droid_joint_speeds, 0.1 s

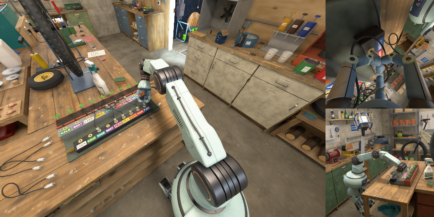R joints 13 57 49 -156 -109 26, 502 -24 959, -56 50 -67, -51 43 75, 0, tips 0 -5 129, 9 5 133, -9 5 133. Torso joints 267. Base. Camera 33 165 1511, 50 -37 -78, -60 -80 0

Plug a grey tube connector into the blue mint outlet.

[-0.02, 0.11, -0.07, 0.00, 0.05, 0.00, 1.00, 0.000, 0.000, 0.000, 0.000, 0.000, 0.000, 0.000, 0.000, 0.000, 0.000, 0.000, 0.000, 0.00]
